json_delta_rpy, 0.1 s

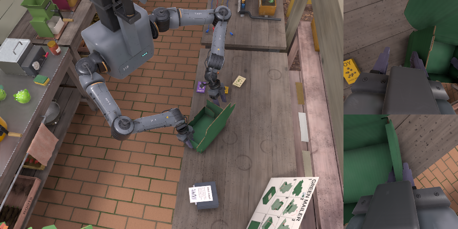R 521 -30 23, 43 4 -90, 9 -100 0, 14. L 495 253 124, 46 -4 -89, 9 -99 9, 53. Base. Camera 995 -475 1408, -43 31 -85, 69 72 -9

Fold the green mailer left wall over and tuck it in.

{"right": {"grip": 0.12}, "left": {"position": {"x": 1.0, "y": -1.9, "z": -6.5}, "rotation": {"roll": -1.6, "pitch": -0.1, "yaw": -0.4}, "grip": 0.68}}
